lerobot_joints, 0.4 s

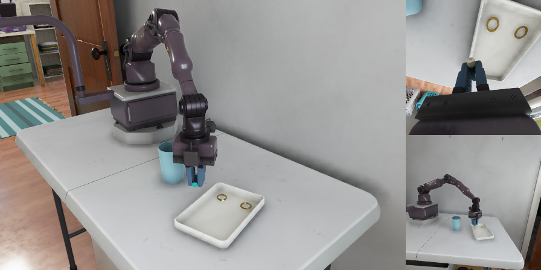R joints 6 64 -10 61 11 55 27, 534 -104 830, 1 0 -100, 69 72 1, 12. Camera 1134 -461 1246, -77 49 -40, 54 84 -2
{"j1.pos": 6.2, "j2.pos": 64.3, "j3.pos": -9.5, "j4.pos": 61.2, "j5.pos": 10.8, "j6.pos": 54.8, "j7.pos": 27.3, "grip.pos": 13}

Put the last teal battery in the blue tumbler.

{"j1.pos": 4.8, "j2.pos": 45.9, "j3.pos": -9.8, "j4.pos": 90.4, "j5.pos": 10.4, "j6.pos": 44.4, "j7.pos": 24.7, "grip.pos": 0}
